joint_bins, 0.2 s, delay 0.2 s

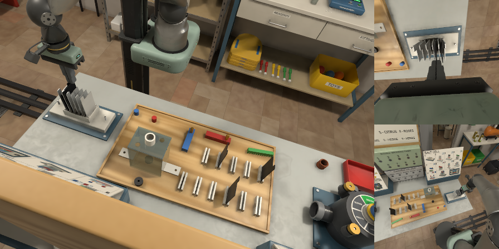R joints 84 26 -38 107 21 55 -41, -153 -436 170, 3 0 -100, -100 2 -3, 1. Torso joints 576. Base. Camera 296 -895 757, -7 59 -81, 95 28 13

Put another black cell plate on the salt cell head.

129 129 129 129 129 126 127 0 128 128 128 128
